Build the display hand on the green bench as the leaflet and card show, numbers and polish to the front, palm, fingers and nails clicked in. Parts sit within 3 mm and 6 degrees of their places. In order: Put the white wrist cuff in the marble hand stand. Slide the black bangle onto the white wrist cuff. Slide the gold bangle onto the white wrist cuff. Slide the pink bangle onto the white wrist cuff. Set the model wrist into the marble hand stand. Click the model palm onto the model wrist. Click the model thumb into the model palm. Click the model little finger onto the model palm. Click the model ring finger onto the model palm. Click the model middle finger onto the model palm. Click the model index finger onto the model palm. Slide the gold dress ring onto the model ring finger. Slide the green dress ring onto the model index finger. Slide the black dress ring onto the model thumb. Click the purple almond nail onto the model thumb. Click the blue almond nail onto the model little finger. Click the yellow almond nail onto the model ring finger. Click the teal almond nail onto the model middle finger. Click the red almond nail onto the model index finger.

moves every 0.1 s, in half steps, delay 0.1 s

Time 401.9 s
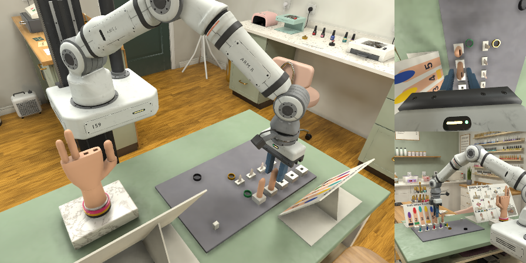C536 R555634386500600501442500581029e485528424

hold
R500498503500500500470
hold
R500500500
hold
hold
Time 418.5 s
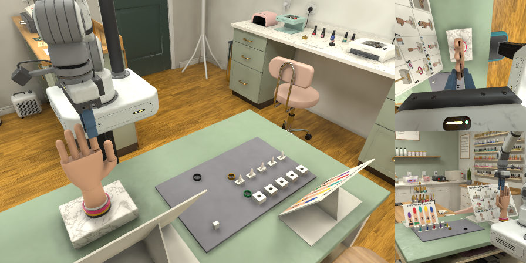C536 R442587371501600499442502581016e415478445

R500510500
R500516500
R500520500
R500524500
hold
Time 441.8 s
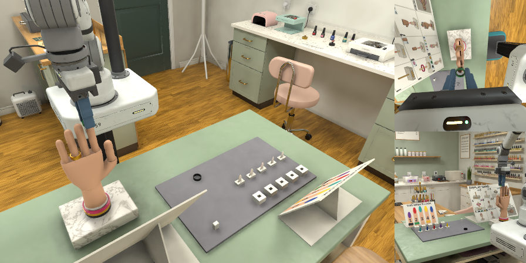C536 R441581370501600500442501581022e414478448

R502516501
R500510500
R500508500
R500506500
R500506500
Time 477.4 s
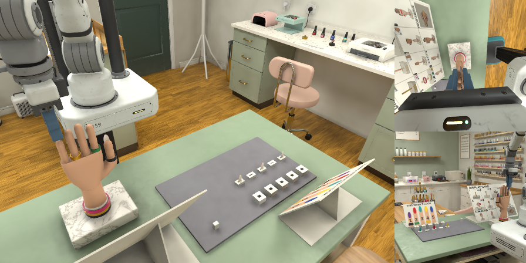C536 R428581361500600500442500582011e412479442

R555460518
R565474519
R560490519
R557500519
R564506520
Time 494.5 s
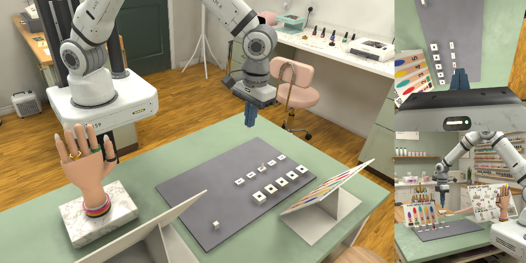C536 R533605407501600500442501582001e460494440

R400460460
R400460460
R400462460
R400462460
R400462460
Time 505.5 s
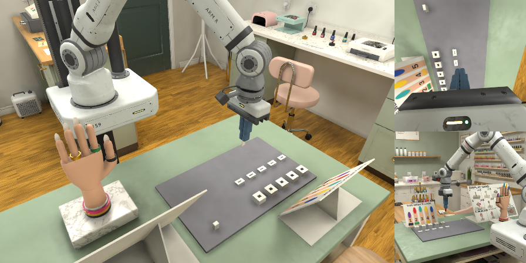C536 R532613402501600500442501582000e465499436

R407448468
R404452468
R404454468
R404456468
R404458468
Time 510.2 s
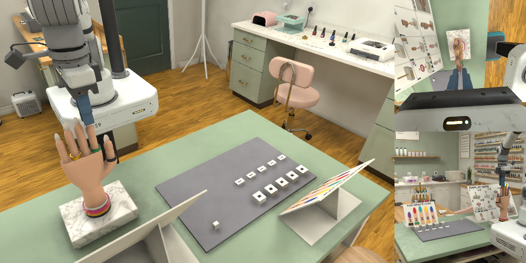C536 R441579372501600500442501582012e414477449

hold
hold
hold
R500482500500500500528
R497464500
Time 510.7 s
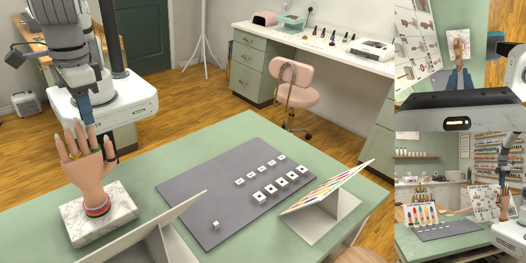C536 R441579372501600500442500582012e414477449

R488448508
R477444517
R461452530
R448464543
R440472549
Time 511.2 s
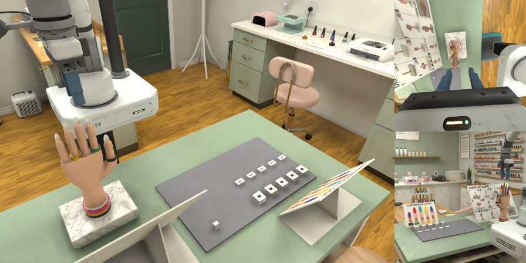C536 R434566377501600500442501582040e409476461

R439474548
R439478548
R443480546
R452484538
R465488528
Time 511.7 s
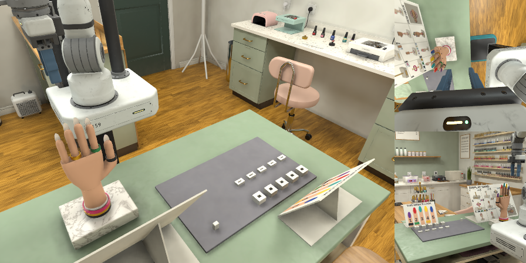C536 R419560389501600499442501581040e406477478

R480494514
hold
hold
R501500498
hold
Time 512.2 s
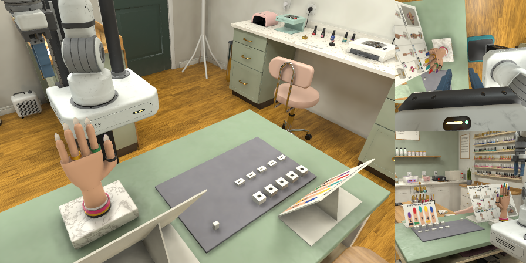C536 R417560391501600500442501581040e406477480

hold
hold
hold
hold
hold
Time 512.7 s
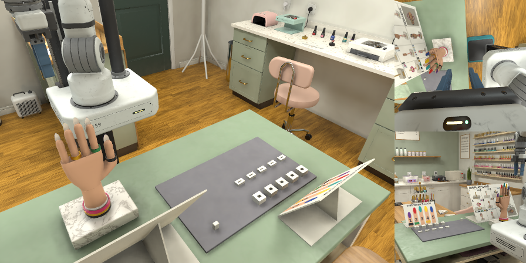C536 R417560391501600500442501582040e406477480

hold
hold
hold
hold
hold
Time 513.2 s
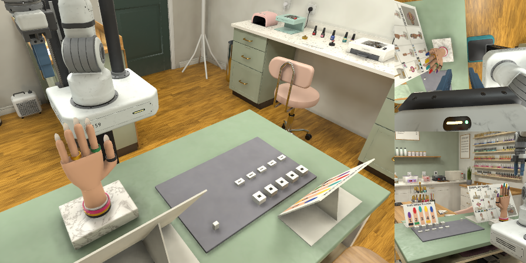C536 R417560391501600500442501582040e406477480

done
